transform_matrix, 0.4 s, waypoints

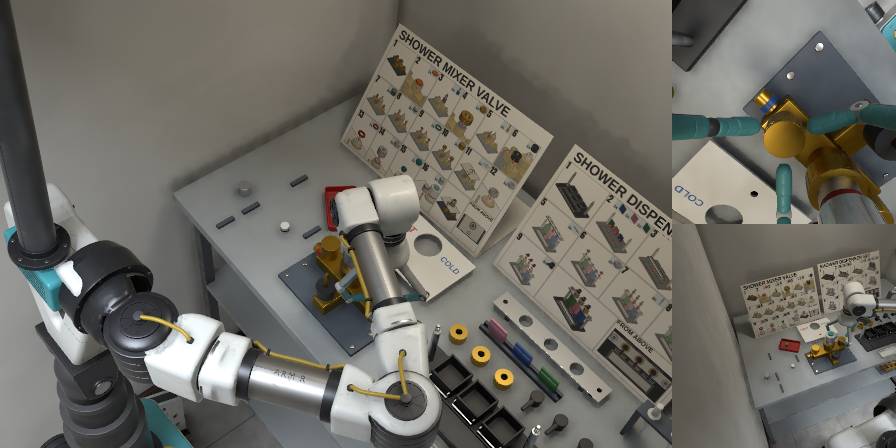R 490 -263 56, 0 0 -100, -22 98 0, 47, tips 0 -30 168, 26 15 167, -26 15 167. Camera -202 -833 1417, 43 44 -79, 75 -66 4
matrix: -0.976 -0.219 -0.004 0.490 -0.219 0.976 -0.001 -0.263 0.004 0.000 -1.000 0.056; gripper: 0.047; thumb: 0.000 -0.030 0.168; index: 0.026 0.015 0.167; middle: -0.026 0.015 0.167

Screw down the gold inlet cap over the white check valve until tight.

matrix: -0.921 -0.390 0.006 0.490 -0.390 0.921 0.000 -0.263 -0.005 -0.003 -1.000 0.042; index: 0.026 0.015 0.168
